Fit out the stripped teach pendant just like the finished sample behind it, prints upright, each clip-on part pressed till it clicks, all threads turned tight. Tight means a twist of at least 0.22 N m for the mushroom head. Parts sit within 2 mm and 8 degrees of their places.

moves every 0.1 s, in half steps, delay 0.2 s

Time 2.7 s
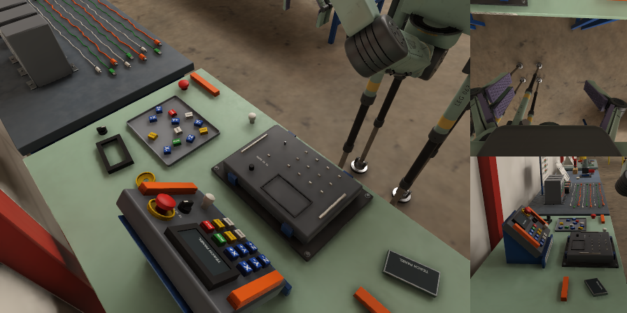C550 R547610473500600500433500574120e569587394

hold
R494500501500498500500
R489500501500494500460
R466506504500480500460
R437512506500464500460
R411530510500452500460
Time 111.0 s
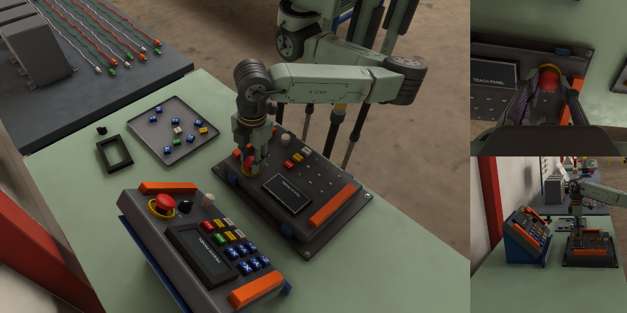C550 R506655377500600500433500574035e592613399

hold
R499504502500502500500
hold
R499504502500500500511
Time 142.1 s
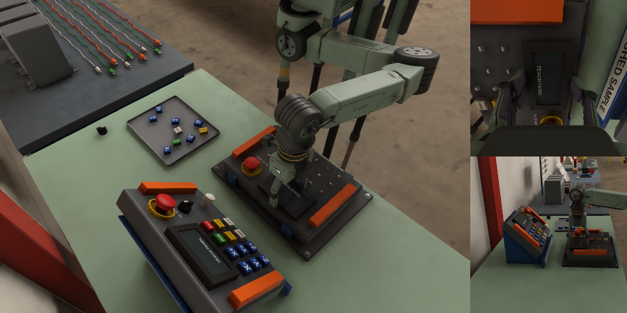C550 R527660356500600499424500435075e601611406

R498512499
R498504499
R500500500
R500496500
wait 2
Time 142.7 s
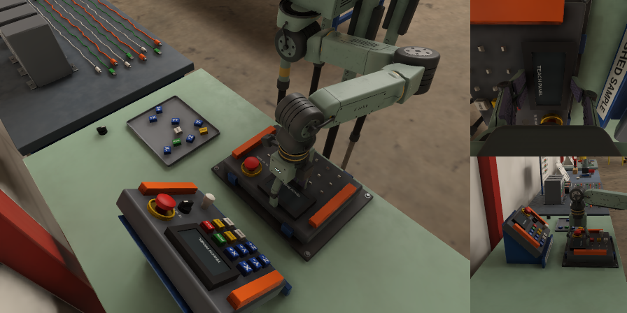C550 R527660356500600499424499435075e601611406

R498498499
R498502499500498500510
R498502499500498500509
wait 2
R502500501
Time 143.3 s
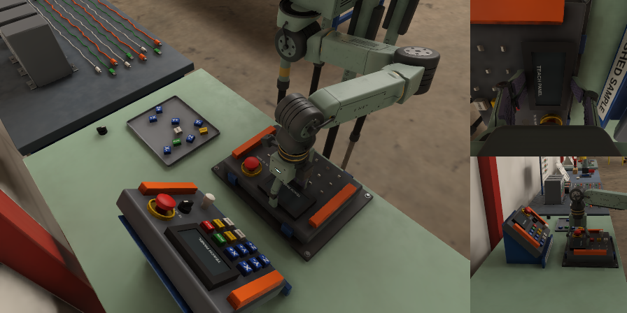C550 R527660356500600499425499434080e601611406

hold
hold
hold
R500482500
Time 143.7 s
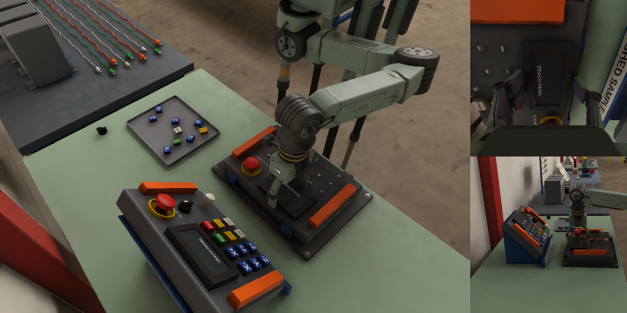C550 R527660356500600499425499434084e601611406

R499460502500500500460
R494446505500498500460
R483444512500494500460
R459462529501482498460
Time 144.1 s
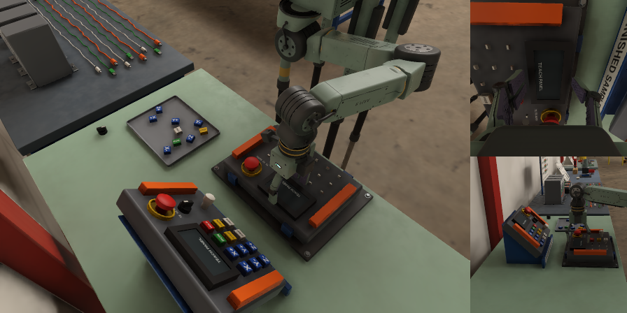C550 R527655356500600499425499434081e601609406

R436484546500470500460
R414498562500462500465
R403500569500458500500
R399500571500456500500
